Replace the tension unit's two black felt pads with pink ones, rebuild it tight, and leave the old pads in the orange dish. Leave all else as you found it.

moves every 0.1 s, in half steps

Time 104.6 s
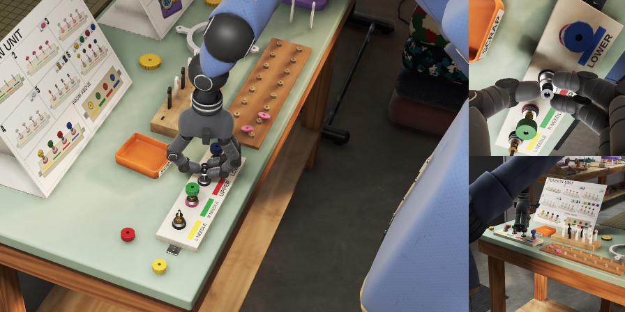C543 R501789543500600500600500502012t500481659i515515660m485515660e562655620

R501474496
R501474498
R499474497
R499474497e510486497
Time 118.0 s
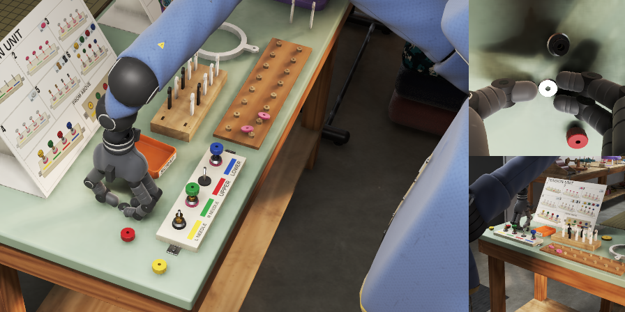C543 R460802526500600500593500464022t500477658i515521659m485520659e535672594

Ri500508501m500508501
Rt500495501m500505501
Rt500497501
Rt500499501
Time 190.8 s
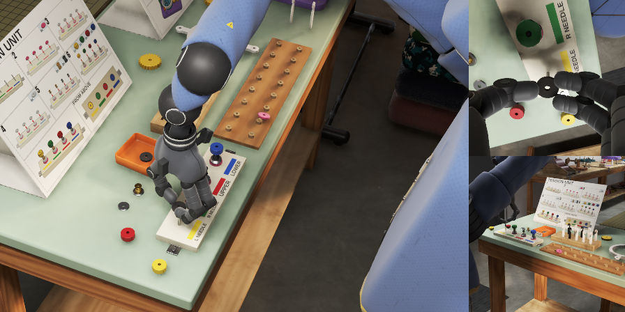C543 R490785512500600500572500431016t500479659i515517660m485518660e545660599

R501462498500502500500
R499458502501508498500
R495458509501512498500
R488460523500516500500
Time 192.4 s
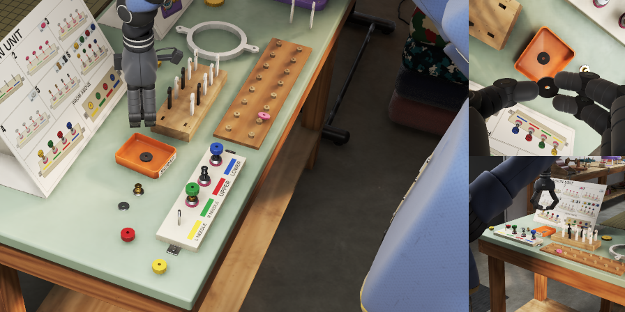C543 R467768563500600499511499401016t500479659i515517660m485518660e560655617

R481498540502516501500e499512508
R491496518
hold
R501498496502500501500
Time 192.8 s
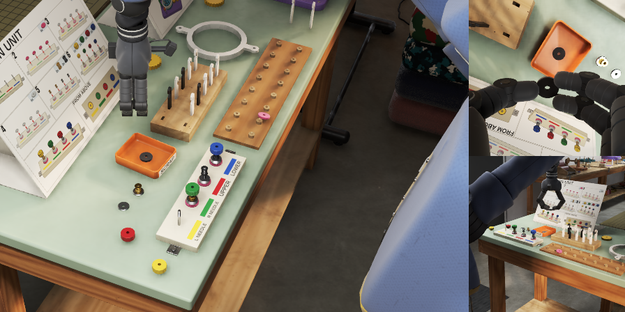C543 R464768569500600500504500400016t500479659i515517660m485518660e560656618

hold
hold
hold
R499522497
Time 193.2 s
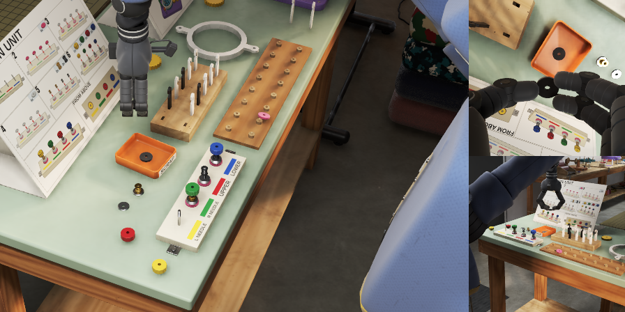C543 R464769569500600500504500400016t500479659i515517660m485518660e560656618

R498548499
R500566500
R501570498
R501572496e479544512
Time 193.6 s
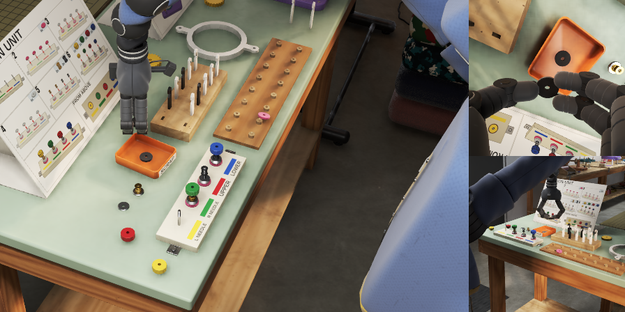C543 R464783570501600500504500400016t500479659i515517660m485518660e556664620

R501570496e480542510
R501560496e483538511
R501550496e486534510
R501526498
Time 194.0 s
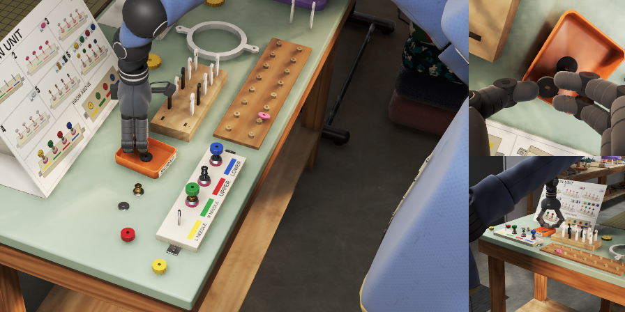C543 R464795569500600500504500400016t500479659i515517660m485518660e552671622

hold
hold
Rt500505497i500497499
hold
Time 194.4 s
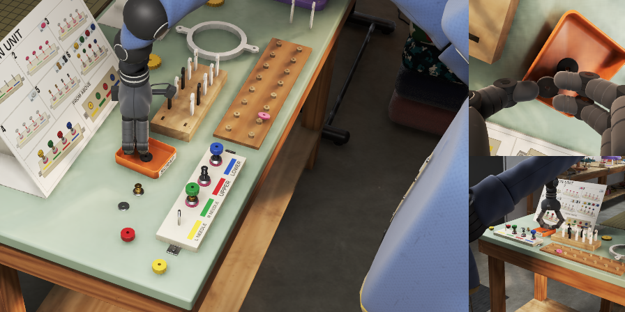C543 R464796569500600500504500400016t500479659i515517660m485518660e552671622

hold
Rt500503499i500498500m500498499
Rt500500501i500500499m500499500
Rt500498500i500502500m500501500
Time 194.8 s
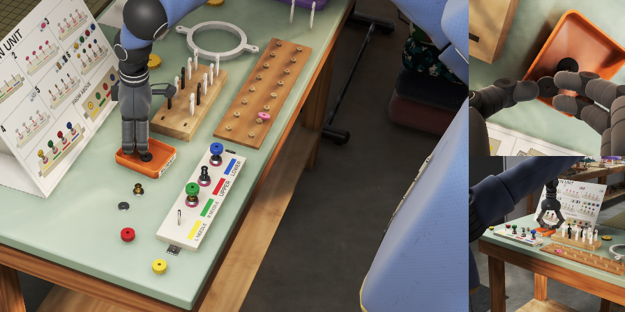C543 R464796570500600500504500400016t500479659i515517660m485518660e552671622

Rt500497500i500503500m500503500
Rt500495500i500506500m500506500
hold
Rt500498500
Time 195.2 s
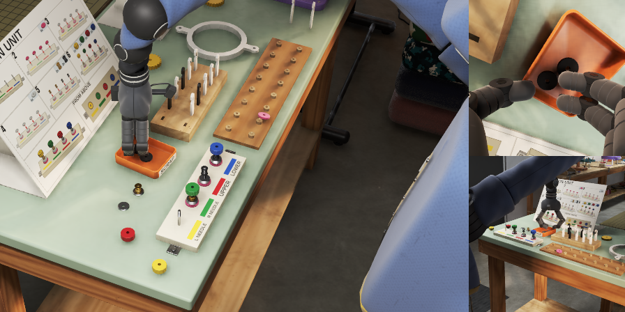C543 R464796570500600500504500400026t500474659i515523660m485524660e552671622

hold
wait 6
R501484498
R501460498
R503440497500498500500
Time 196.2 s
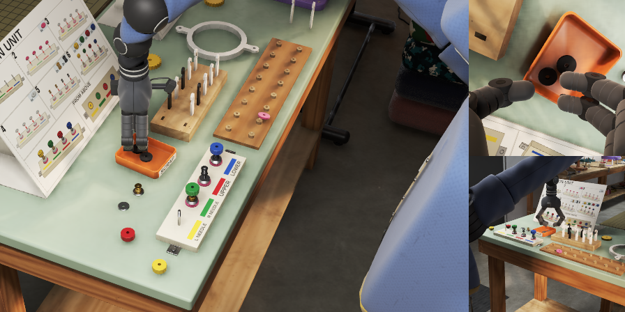C543 R464791570500600500504500400027t500474659i515523660m485524660e553669622

R507432498500492500500
R516430503500486500500e527458497
R530432511500482500500e537452503
R550438520500480500500
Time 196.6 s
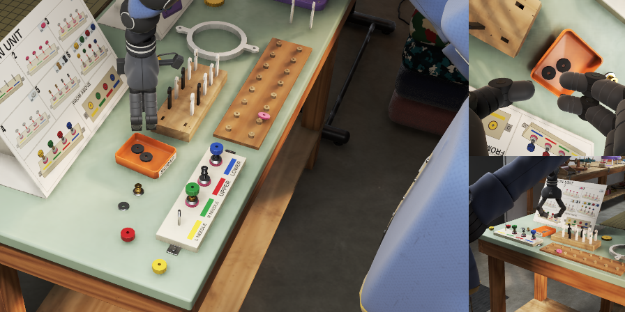C543 R468777571499600500515500401027t500474659i515523660m485524660e560660622

R571446527500478500500
R588458533501476498500
R600470540501474498500e584470551
R606482542501474498500e589478555
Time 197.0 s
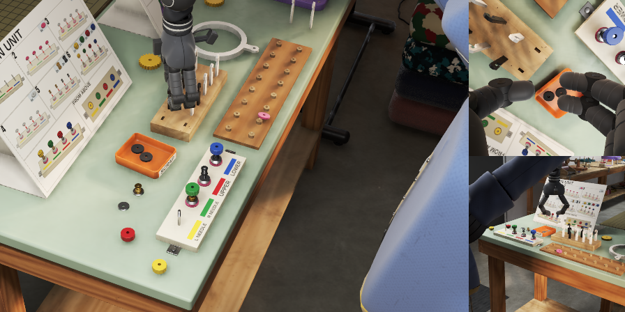C543 R488769580499600500532501405027t500474659i515523660m485524660e577652632

R612492544499474497500e592486558
R610504543499472497500e590496557
R610512543501472498500e591502556
R610522541501472498500e587510554
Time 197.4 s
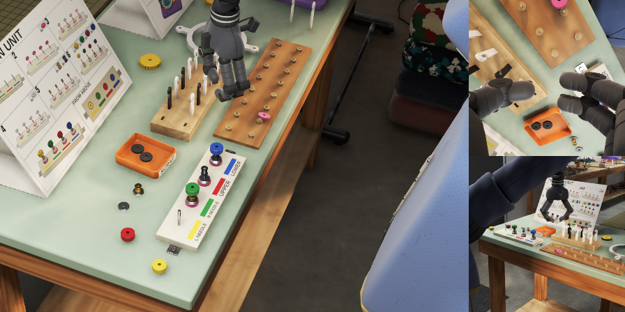C543 R511770590499600500551501414027t500474659i515523660m485524660e597650644

R607532540501474498500e583518553
R597542537499476496500e571526551
R584552532499480496500e558534546
R563552525501486498500e540534537
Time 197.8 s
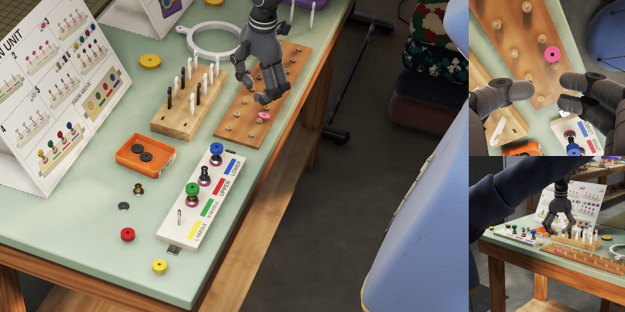C543 R529779597500600500563500422027t500474659i515523660m485524660e613654655

R541544515e524530528
R523526506
R511510500
hold
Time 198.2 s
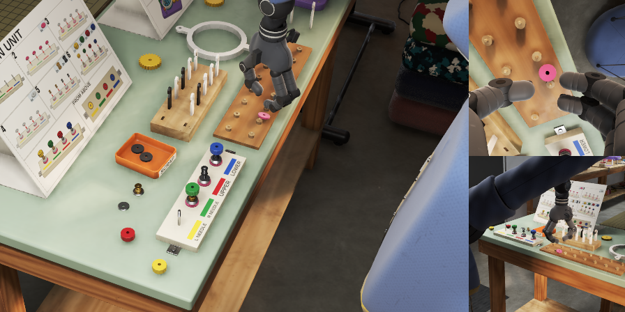C543 R535786599500600500565500424027t500474659i515523660m485524660e617658658

hold
R501498498
hold
hold
R501512498485488512500
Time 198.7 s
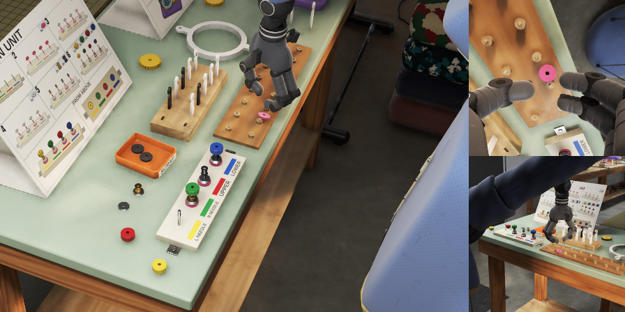C543 R534786599499600499566500425027t500474659i515523660m485524660e617658658

R502528501473476522500
R508542507470474525500
R503546503474478525500e590588557
R501540498486486516500
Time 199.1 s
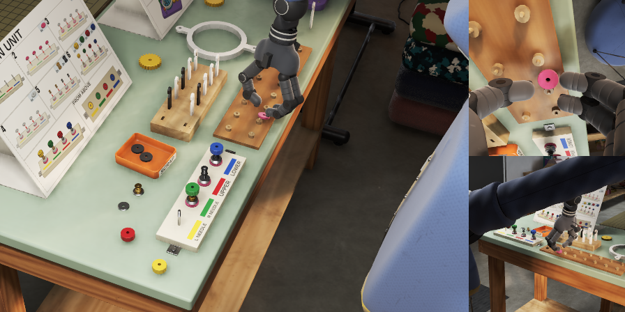C543 R535795600485596479578498437027t500474659i515523660m485524660e634675671

R499530496
R499516496
R501506496497500501500
R501498498
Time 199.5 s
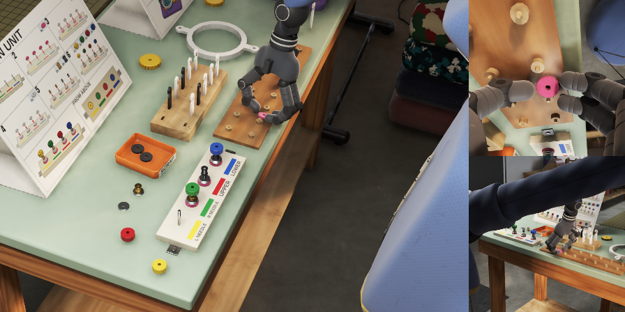C543 R535798600484596477579499438027t500474659i515523660m485524660e636679673

hold
hold
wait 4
R499496497t500507500i500495501m500495500
hold
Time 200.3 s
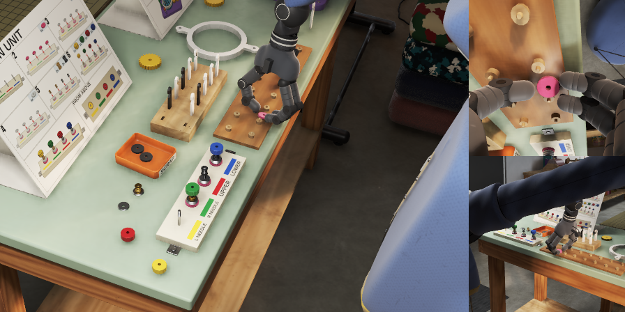C543 R534798600483596477579499438025t500476659i515523660m485523660e636679673

Ri500495500m500495500
Rt500503500i500494500m500495500
Rt500499499i500498499m500499499
Rt500502497i500497498m500498498
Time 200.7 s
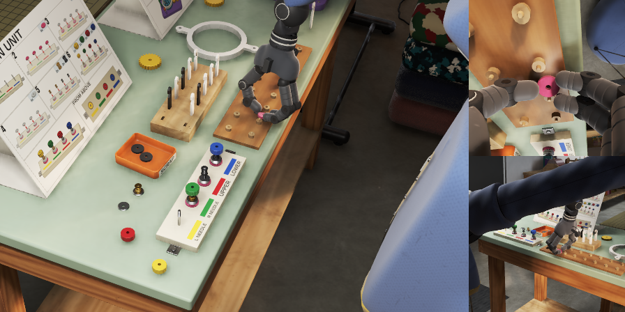C543 R534798600483596477579499439018t500479660i515519661m485519661e636679673

Rt500504496i500497497m500497497
Rm500497499
Rt500505498i500496498m500496499
hold
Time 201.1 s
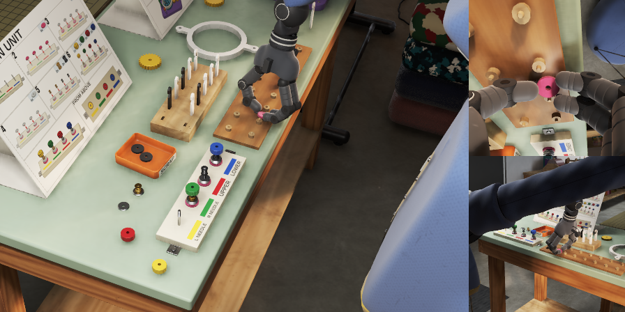C543 R534798600483596477579499438018t500479658i515519660m485519660e636679673

hold
R501472496
R501448496
R496432488503502499500e506462483
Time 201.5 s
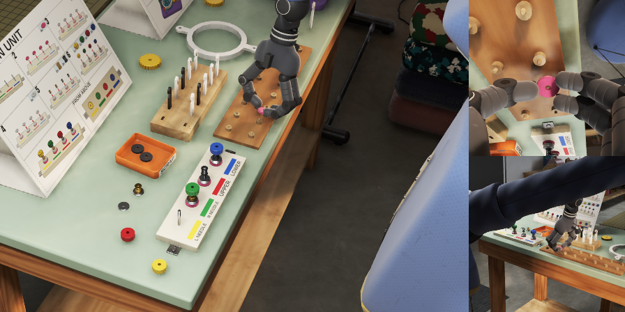C543 R534793600483596477579499438018t500479659i515519660m485519660e638677673

R491430478504502495500
R481436459506502496500
R470444442506502496500
R462454423506502494500e420446457
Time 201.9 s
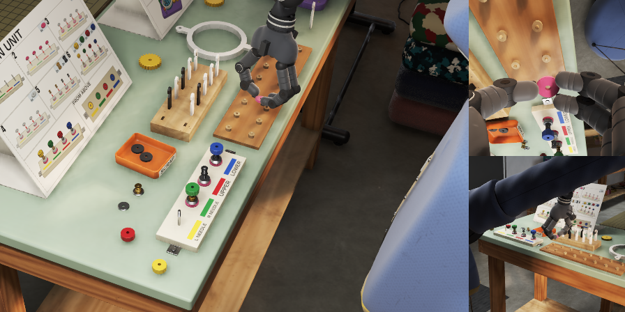C543 R531780592485597480578499437018t500479659i515519660m485519660e631666667

R454462409506502494500e402444446
R451472400506502494500e392452440
R450480397506502494500e389462437
R448488395506504496500e389468431
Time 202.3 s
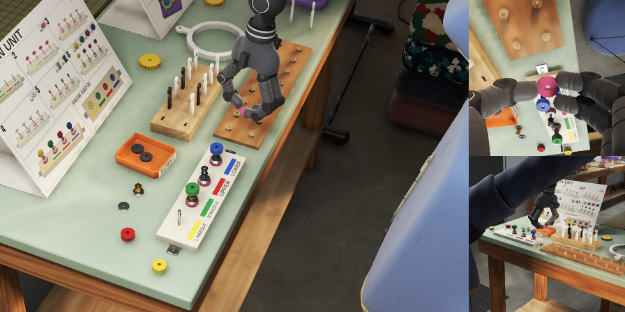C543 R522774575489598485577499436018t500479659i515519660m485519660e608654653

R448492395506504496500e390474427
R450496395506502496500e392478421
R448498395506502496500e396484416
R447498392506502496500e398488411
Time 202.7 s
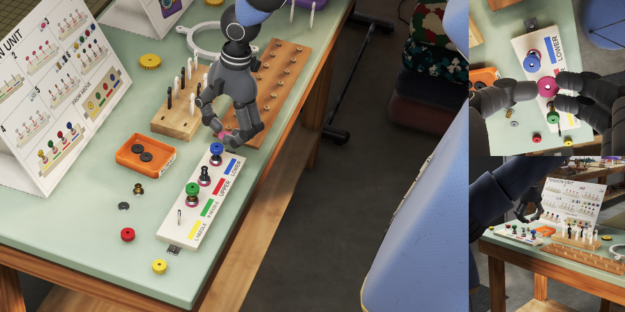C543 R511773553493599490575499434018t500479659i515519660m485519660e584648634

R450498395506504496500e406490407
R448496395506504496500
R448498395506502496500
R450498397506502496500e422500398
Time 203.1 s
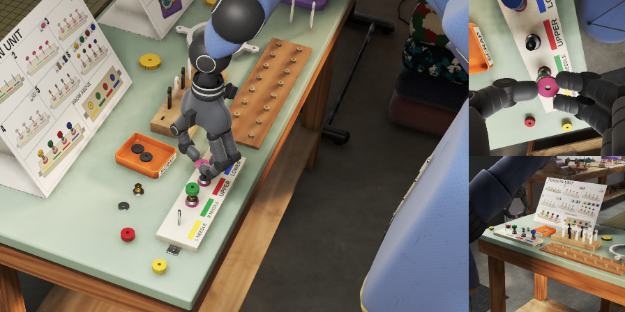C543 R499773528498600496573499432018t500479659i515519660m485519660e564646613

R453498405508502496500e433498397
R464498423505502498500e450502419
R475498444503502499500
R489498473
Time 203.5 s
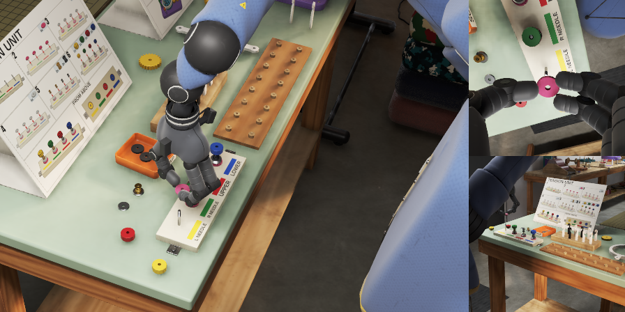C543 R490773512501600500572499431018t500479659i515519660m485519660e553646594

hold
R500498500
hold
hold
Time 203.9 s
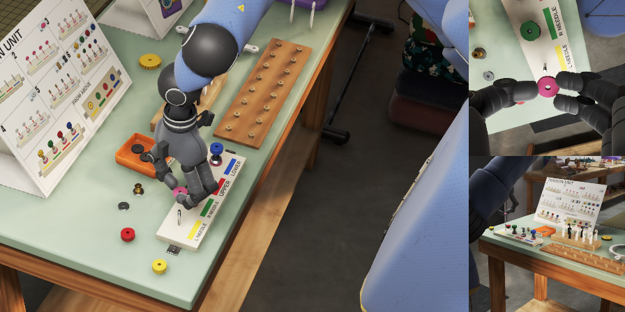C543 R490773511500600500572500431018t500479659i515519660m485519660e552646593

hold
hold
R503498499
hold
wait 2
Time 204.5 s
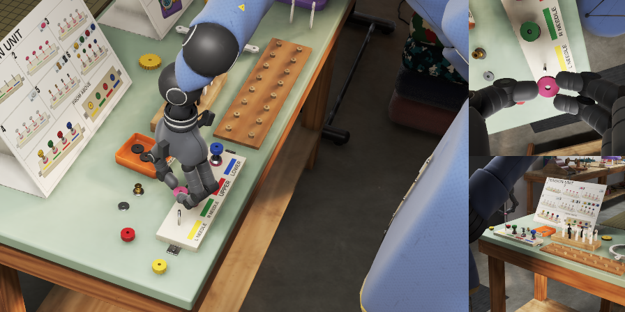C543 R490773511500600500572500431018t500479659i515519660m485519660e552646594

R500526500504500501500
R497552503508500503500
R497560501
R500550500
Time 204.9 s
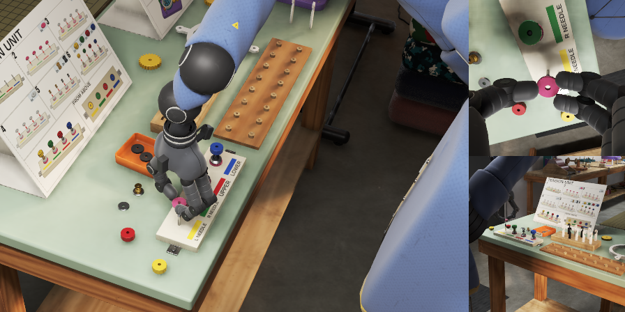C543 R489783512499600503572502431018t500479659i515519660m485519660e548650592

R503528499e487514500
hold
hold
R501498498
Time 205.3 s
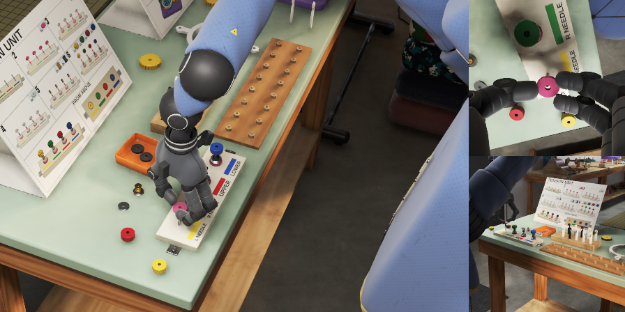C543 R490786512499600503572503431018t500479659i515519660m485519660e547651591

hold
R498504499
R501508498
R501510498
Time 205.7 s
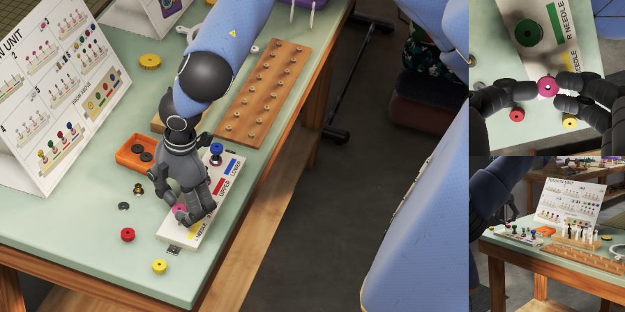C543 R489787512499600503572503431018t500479659i515519660m485519660e546652592

R501510498498500499500
R501510498
R501508498
R501508496
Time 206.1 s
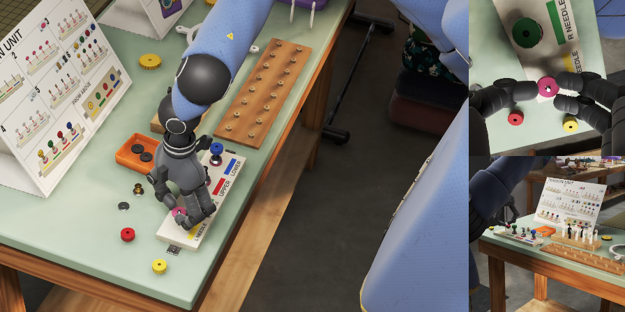C543 R489789512500600502572502431018t500479659i515519660m485519660e545654592

R501510496t500505497i500497499m500495497
R501510498
R501510498
R501510498498500499500
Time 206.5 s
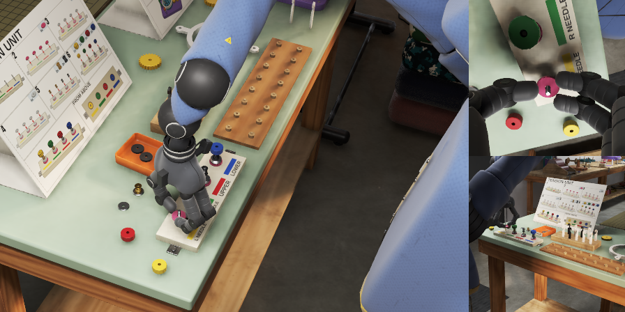C543 R489791512500600502572502431018t500479659i515519660m485519660e544656593

R501510498
R501508498
R501508498
R501508498
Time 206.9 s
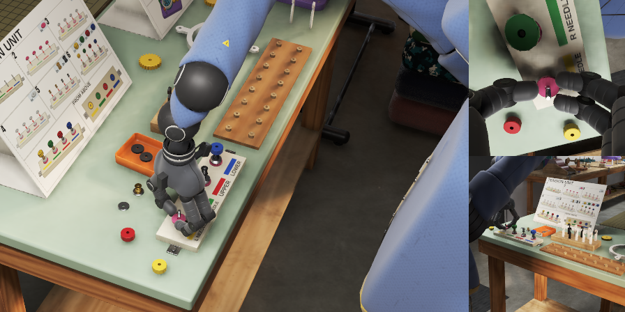C543 R489794512500600501572501431018t500479659i515519660m485519660e543658593

R501510498
R501510498
R501510498498500499500
R501510498
